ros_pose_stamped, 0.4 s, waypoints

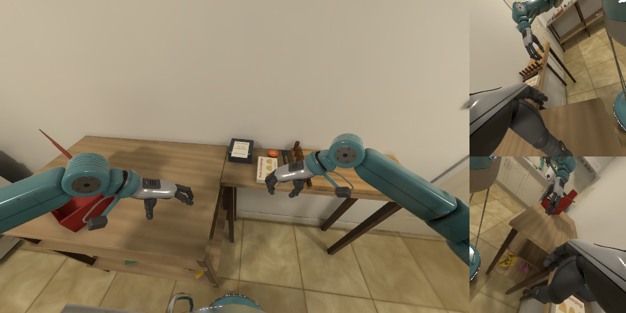R 425 -123 149, 0 0 -100, 20 98 0, 44, tips 15 17 125, 21 76 125, 4 77 126. L 343 216 146, 0 0 -100, -50 87 0, 96, tips 15 12 123, 22 -106 124, 4 -107 126. Base. Camera 127 6 582, 72 6 -69, 8 -100 0
right_pose: {position: {x: 0.4252, y: -0.1226, z: 0.1489}, orientation: {x: 0.101, y: 0.995, z: 0.001, w: 0.001}}
right_gripper: {position: 0.0445}
right_thumb: {thumb_x: 0.0151, thumb_y: 0.0168, thumb_z: 0.1245}
right_index: {index_x: 0.0214, index_y: 0.0761, index_z: 0.1253}
right_middle: {middle_x: 0.0036, middle_y: 0.0766, middle_z: 0.1256}
left_pose: {position: {x: 0.3432, y: 0.2160, z: 0.1463}, orientation: {x: -0.257, y: 0.966, z: 0.001, w: 0.001}}
left_gripper: {position: 0.0960}
left_thumb: {thumb_x: 0.0152, thumb_y: 0.0121, thumb_z: 0.1229}
left_index: {index_x: 0.0216, index_y: -0.1056, index_z: 0.1243}
left_middle: {middle_x: 0.0045, middle_y: -0.1065, middle_z: 0.1256}
base: {forward: 0.0000, left: 0.0000, turn_left: 0.000}

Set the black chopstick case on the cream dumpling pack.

right_pose: {position: {x: 0.4252, y: -0.1219, z: 0.1489}, orientation: {x: 0.101, y: 0.995, z: 0.000, w: 0.001}}
right_thumb: {thumb_x: 0.0150, thumb_y: 0.0170, thumb_z: 0.1245}
right_index: {index_x: 0.0213, index_y: 0.0761, index_z: 0.1253}
right_middle: {middle_x: 0.0037, middle_y: 0.0767, middle_z: 0.1255}
left_pose: {position: {x: 0.3432, y: 0.2167, z: 0.1461}, orientation: {x: -0.257, y: 0.966, z: 0.001, w: 0.001}}
left_thumb: {thumb_x: 0.0152, thumb_y: 0.0122, thumb_z: 0.1235}
left_index: {index_x: 0.0215, index_y: -0.1058, index_z: 0.1245}
left_middle: {middle_x: 0.0045, middle_y: -0.1068, middle_z: 0.1256}
base: {forward: 0.0130, left: -0.0551, turn_left: 0.033}
